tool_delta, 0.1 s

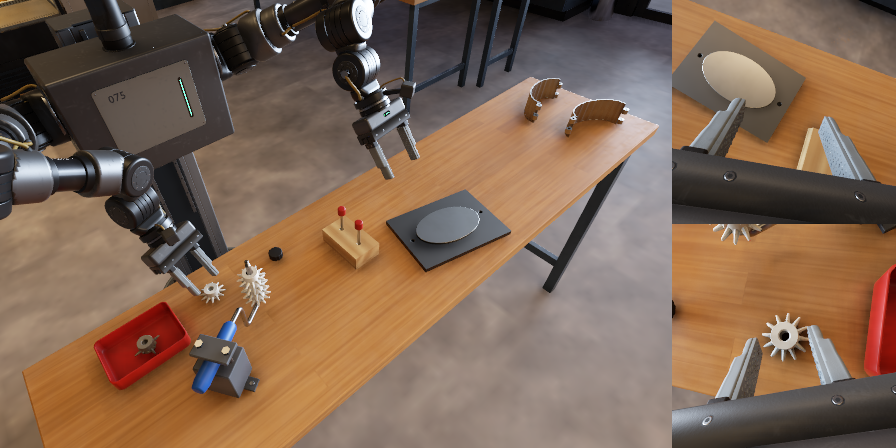R -315 705 528, 49 83 -27, -49 0 -87, 47. L 109 541 690, 42 81 -40, -69 0 -72, 75. Camera 747, -3 72 69, 100 5 0

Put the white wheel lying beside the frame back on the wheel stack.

R503500511 L500500500
